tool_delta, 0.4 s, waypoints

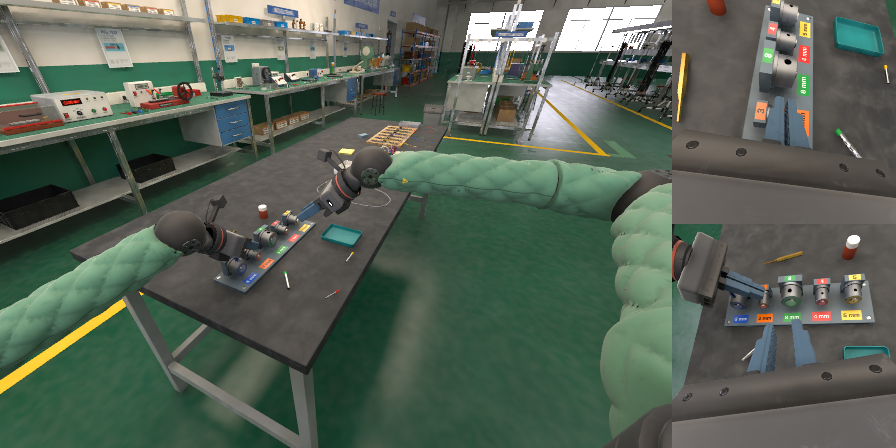R -77 346 600, -74 65 19, 25 0 97, 20. L -218 432 583, 38 63 68, 87 0 -49, 2. Camera 493, 0 53 85, 100 0 0

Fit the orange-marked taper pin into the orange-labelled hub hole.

L516499487500500500498
